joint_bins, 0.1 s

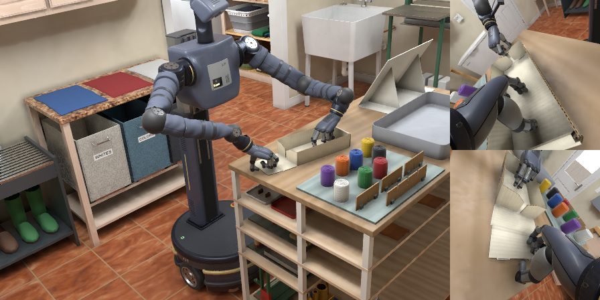R joints 78 53 -108 117 44 -32 38, 461 -121 -2, 5 5 -100, 66 75 7, 26, tips 16 18 107, 16 75 107, 6 43 74, -10 40 66, -22 39 60. L joints 46 32 -39 76 85 -93 -77, 532 180 16, 1 -1 -100, 26 97 0, 66, tips 15 -4 124, 24 -83 124, 6 -87 124, -10 -40 65, -21 -39 59. Torso joints 673. Base. Camera 1624 -1374 973, -66 60 -45, 70 71 -9

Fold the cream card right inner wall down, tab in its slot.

128 126 129 127 128 127 129 68 128 128 128 128 128 128 128 128 128 128 128 128 128 128 128 128 128 128 128 128 128 128 165 128 128 128 128 128 128 128 128 128 128 128 128 128 128 128 128 128 128 128
